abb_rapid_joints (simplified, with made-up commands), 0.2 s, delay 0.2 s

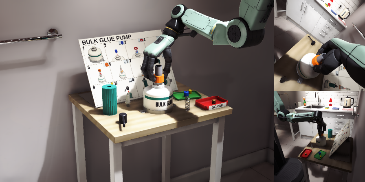R joints 1 15 84 37 -96 -83, 551 113 142, -1 -1 -100, 6 100 -1, 40, tips 19 25 149, 31 84 150, 8 84 150, -14 52 67. Torso joints 768. Camera -647 963 607, 80 -50 -34, -53 -85 -1
MoveAbsJ [1.2,14.7,84.0,36.8,-95.7,-82.7], v10, fine, tool0;
g_MoveTo 40.1;
Set_thumb [19.3,25.2,148.7];
Set_index [31.1,84.4,150.1];
Set_middle [7.5,84.5,150.1];
Set_ring [-14.1,51.9,67.2];
Set_torso [767.7];

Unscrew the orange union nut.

MoveAbsJ [-0.9,3.6,98.4,27.5,-77.1,-48.4], v300, fine, tool0;
g_MoveTo 50.4;
Set_thumb [19.3,21.3,148.7];
Set_index [30.1,90.4,150.1];
Set_middle [7.5,90.5,150.2];
Set_ring [-14.1,49.9,73.2];
